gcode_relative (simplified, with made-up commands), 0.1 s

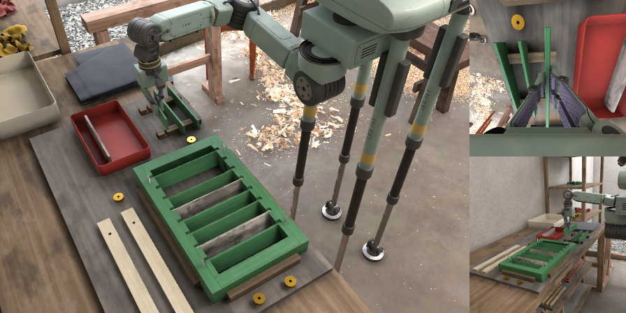R 605 -286 118, 0 3 -100, 99 -11 0, 7. Base. Camera 1007 747 981, -39 -59 -71, -83 56 0

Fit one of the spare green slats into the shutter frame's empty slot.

G91 G1 X5.7 Y17.9 Z11.2 A2.6 B0.8 C-7.2 S0.2
